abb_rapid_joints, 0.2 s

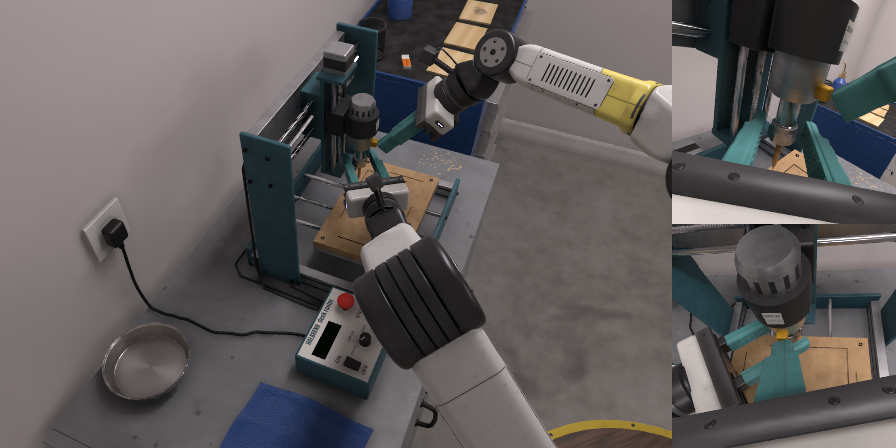R joints -4 43 15 57 13 55 -54, 799 86 256, 32 58 -75, 87 -50 -1, 0. L joints 22 38 27 109 -8 -45 -21, 832 123 202, 98 -17 -10, -17 -99 0, 42. Camera 87 474 915, 63 -25 -74, -37 -93 1
T_ROB_R: MoveAbsJ [-4.4,43.3,15.4,56.9,13.1,55.2,-53.7], vmax, fine, tool0;
T_ROB_R: g_MoveTo 0.0;
T_ROB_L: MoveAbsJ [21.6,38.4,27.3,109.1,-8.2,-45.1,-20.7], vmax, fine, tool0;
T_ROB_L: g_MoveTo 42.3;

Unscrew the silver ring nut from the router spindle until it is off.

T_ROB_R: MoveAbsJ [-4.4,43.4,15.7,56.9,13.4,54.7,-53.9], vmax, fine, tool0;
T_ROB_L: MoveAbsJ [13.4,38.0,23.2,109.7,9.5,-52.0,-28.6], vmax, fine, tool0;
